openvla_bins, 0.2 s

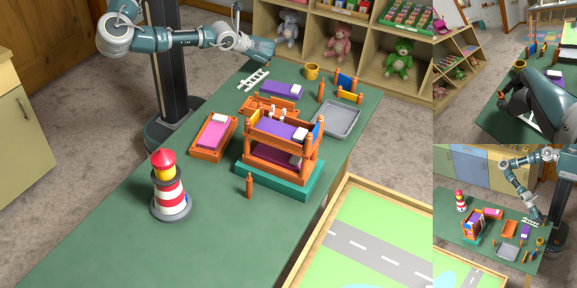R 174 -318 1404, 28 0 96, 94 23 -27, 4, tips 15 31 124, 16 57 126, 7 44 67, -9 40 59, -21 40 54. Base. Camera 832, -3 -71 -70

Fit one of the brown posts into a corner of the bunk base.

123 126 111 129 133 133 0 128 128 128 128 128 128 128 128 127 127 129 128 128 128 127 128 128 128
